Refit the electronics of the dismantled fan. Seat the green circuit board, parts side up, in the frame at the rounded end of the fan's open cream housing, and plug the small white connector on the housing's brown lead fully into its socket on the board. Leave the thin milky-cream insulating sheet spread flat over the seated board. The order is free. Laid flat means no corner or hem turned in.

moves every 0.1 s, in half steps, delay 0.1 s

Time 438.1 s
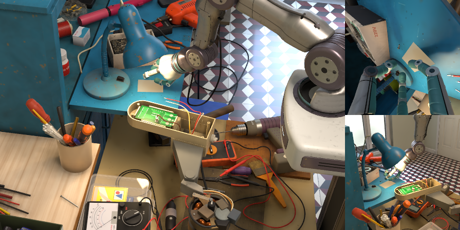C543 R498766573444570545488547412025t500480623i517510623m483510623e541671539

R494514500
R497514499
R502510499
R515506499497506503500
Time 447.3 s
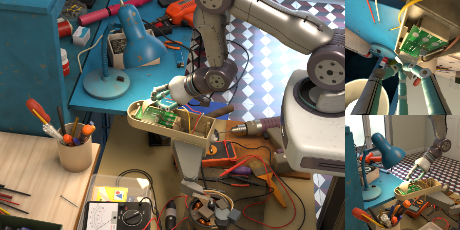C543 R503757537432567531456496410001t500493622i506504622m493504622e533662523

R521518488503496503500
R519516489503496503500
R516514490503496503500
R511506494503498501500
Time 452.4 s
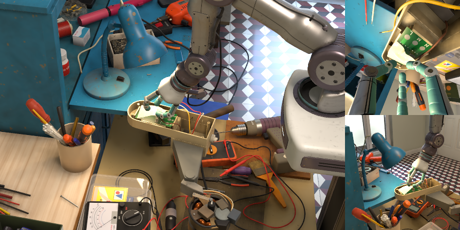C543 R502761532454587519473506404023t500480623i513508621m483510623e535655519

R507504495i506504502
R506502498i508504503
Ri509505503
Ri510506504
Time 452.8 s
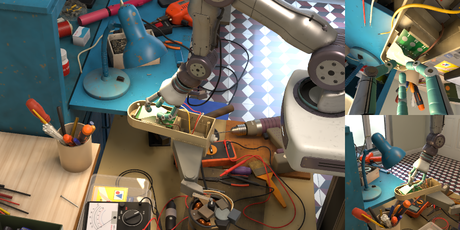C543 R503761531454587518473506404023t500480623i513507621m483510623e535655519

Ri510506504
Ri511506504
Ri511507504
R502500499i512507504
R504492499i513507504
R508480499
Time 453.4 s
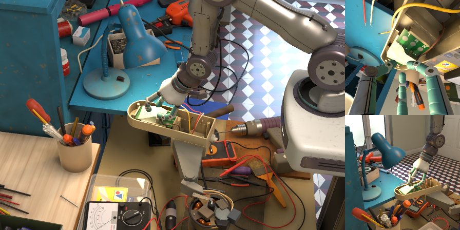C543 R502761531454587518473506404024t500480623i514508622m483510623e535655519

R516470498500502500500i512507504
R523464498498506501500i507504502
R535462496496510501500i495497499
R545462495496512501500i491495497
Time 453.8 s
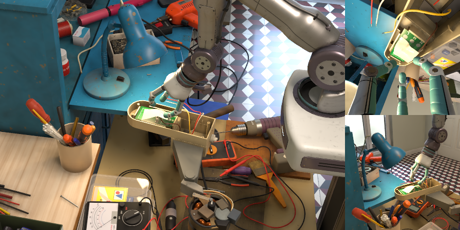C543 R506755531454587519471505405033t500480623i527515626m483510623e538649518

R551462495494512502500
R549464495496512501500
R531478498496508501500
R511492500
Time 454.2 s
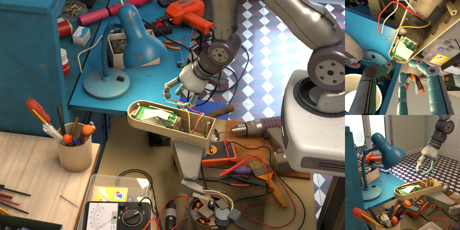C543 R516747529454587520463502407027t500480623i518510623m483510623e543641518

hold
hold
hold
hold
R477510514511486500500
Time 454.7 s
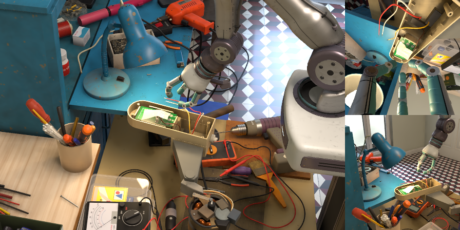C543 R516747530454587520462501408027t500480623i518510623m483510623e544640518

R453522529522470501500
R440528536526464501500
R442528535527466503500
R447530531524470502500
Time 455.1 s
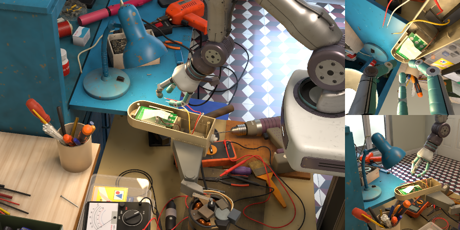C543 R508750534451584522478513403027t500480623i518510623m483510623e541646520

R455532529522474501500
R465536521516480498500
R476536515510486499500
R484532510506492500500
